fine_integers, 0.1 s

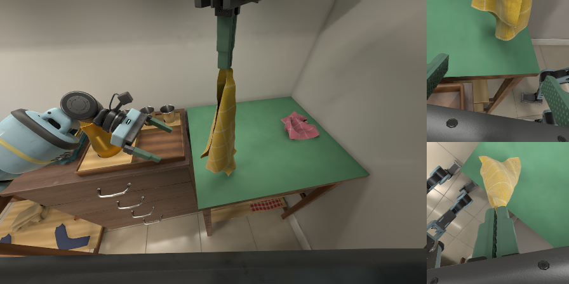R 470 -27 413, -1 0 -100, 90 -43 -1, 1. L 484 151 173, -8 -82 -57, -100 9 0, 110. Base. Camera 192 -1 509, 66 -1 -75, -2 -100 0
47043,-2725,41255,-26528,-16750,99,136,48449,15136,17284,15549,-17018,8061,11000,0,0,0

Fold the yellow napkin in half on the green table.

47043,-2728,41355,-28480,-13141,90,0,48456,15126,17296,15547,-17021,8064,11000,-2,4,0
